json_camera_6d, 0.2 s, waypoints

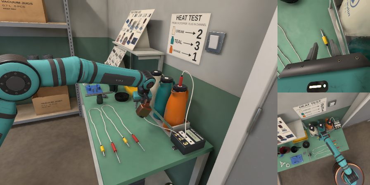R 7 89 968, -14 70 70, 96 -6 26, 40. Camera 552, 5 -90 -43
{"arm": {"position": [0.007, 0.089, 0.968], "rotation": [-0.228, -0.713, 0.663, 0.963, -0.064, 0.262], "gripper": 0.040}}

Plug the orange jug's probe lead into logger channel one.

{"arm": {"position": [0.004, 0.114, 0.986], "rotation": [-0.203, -0.714, 0.670, 0.969, -0.051, 0.240], "gripper": 0.040}}
